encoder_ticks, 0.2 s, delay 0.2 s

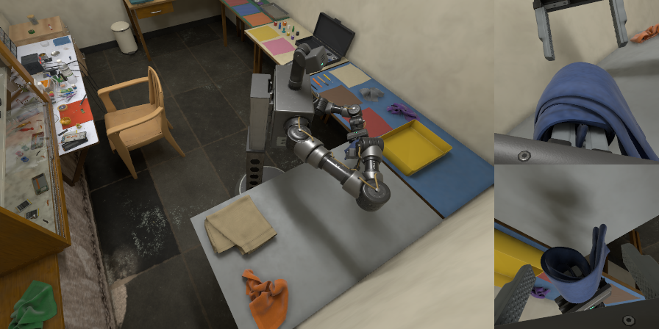R joints 91 50 -84 139 -67 -10 92, 435 -171 999, 27 45 -85, -96 13 -23, 93. L joints 34 9 -30 88 -66 14 173, 474 -85 965, -12 -99 0, -78 9 -61, 4. Torso joints 732. Base. Camera -115 -977 2038, -3 56 -83, 100 7 1
3086,2616,1092,3626,1291,1937,3091,93,2429,2156,1702,3053,1299,2203,4017,4,732,0,0,2048

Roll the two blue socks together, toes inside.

3283,2371,952,3647,1169,1933,3383,93,2429,2156,1703,3054,1298,2202,4018,4,733,0,0,2048
